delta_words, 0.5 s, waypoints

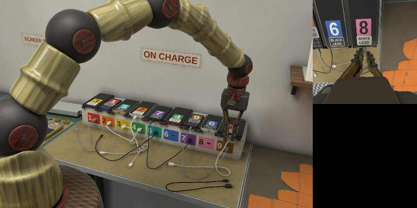R 294 561 1004, 1 100 3, 93 0 -36, 11. Base. Camera 682, 1 40 92, 100 -3 0

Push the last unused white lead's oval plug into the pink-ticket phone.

R right 4 up 2 away 8 tipaway 1 tipright 1 close 11 B500500500
